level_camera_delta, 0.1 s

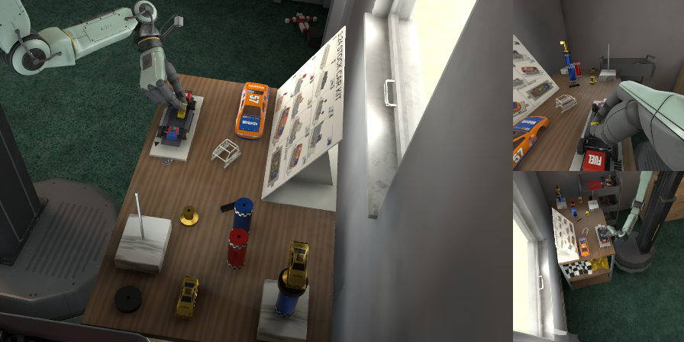R -121 1009 1052, 59 77 -25, -25 -12 -96, 0, tips 20 46 148, 22 65 150, 8 54 76, -13 51 68. Camera 1850, 7 77 63, 100 -9 0

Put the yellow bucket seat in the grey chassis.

R501502501503499498500t502512496i502489496m500500500r500500500
